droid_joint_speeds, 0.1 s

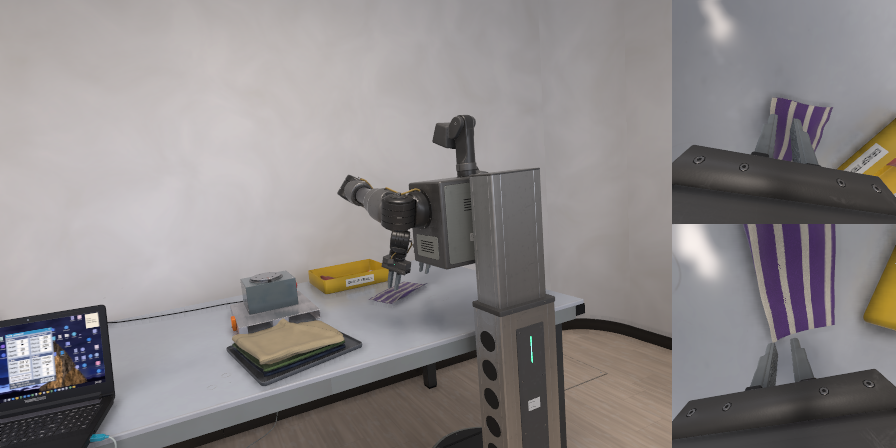R joints 101 17 -121 109 -53 -12 61, 522 -108 76, 23 12 -97, 85 46 26, 20. L joints 104 1 -125 131 -68 -18 154, 395 128 76, 24 12 -96, 85 46 26, 20. Torso joints 711. Base. Camera -1008 878 545, 93 -35 -12, -36 -93 -11

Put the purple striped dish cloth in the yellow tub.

[0.00, 0.00, 0.07, -0.04, -0.07, 0.19, 0.27, 0.49, 0.01, 0.34, 0.02, -0.02, 0.14, -0.05, -0.64, 0.46, 0.000, 0.000, 0.000, 0.00]
